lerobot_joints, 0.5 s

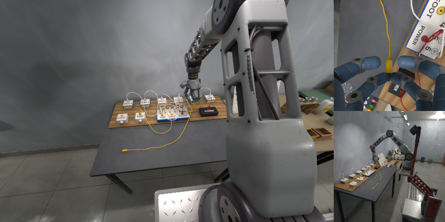R joints 2 42 90 -8 62 -20, 778 -48 225, -24 -11 -96, 89 37 -27, 22, tips 18 -19 131, 18 19 130, -18 8 144, -18 -10 144. Torso joints 517. Base. Head -6 45. Camera 231 182 692, 71 -7 -70, -10 -100 0
{"j1.pos": 1.9, "j2.pos": 41.7, "j3.pos": 90.1, "j4.pos": -7.7, "j5.pos": 62.3, "j6.pos": -20.2, "grip.pos": 18, "thumb_x.pos": 18.4, "thumb_y.pos": -19.2, "thumb_z.pos": 130.7, "index_x.pos": 18.4, "index_y.pos": 19.2, "index_z.pos": 130.4, "middle_x.pos": -18.4, "middle_y.pos": 7.7, "middle_z.pos": 143.9, "ring_x.pos": -18.4, "ring_y.pos": -9.5, "ring_z.pos": 144.4, "t1.pos": 517.3, "forward.pos": 0.0, "left.pos": 0.0, "turn_left.pos": 0.0, "pan.pos": -5.7, "tilt.pos": 44.7}

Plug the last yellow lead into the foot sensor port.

{"j1.pos": -13.2, "j2.pos": 44.0, "j3.pos": 92.7, "j4.pos": -26.6, "j5.pos": 51.6, "j6.pos": 9.3, "grip.pos": 18, "thumb_x.pos": 18.4, "thumb_y.pos": -19.3, "thumb_z.pos": 130.8, "index_x.pos": 18.4, "index_y.pos": 19.6, "index_z.pos": 130.5, "middle_x.pos": -18.4, "middle_y.pos": -8.7, "middle_z.pos": 134.5, "ring_x.pos": -18.4, "ring_y.pos": 8.0, "ring_z.pos": 134.8, "t1.pos": 517.3, "forward.pos": 0.0, "left.pos": 0.1, "turn_left.pos": 0.0, "pan.pos": -5.8, "tilt.pos": 44.7}
